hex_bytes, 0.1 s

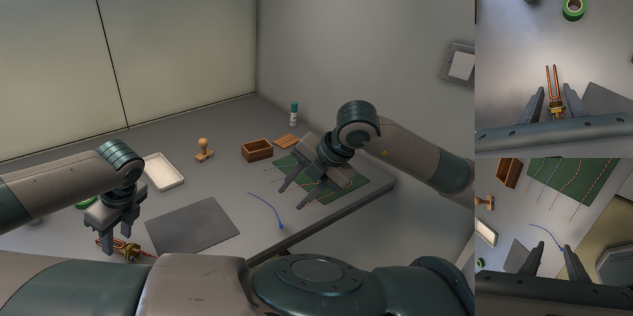R 123 520 580, -35 90 27, 71 44 -55, 47. L -291 573 494, -28 95 14, 47 0 89, 46. Camera 609, -1 57 82, 100 2 0

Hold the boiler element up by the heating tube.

800800800800800800A1F8047FF839800800800A6B
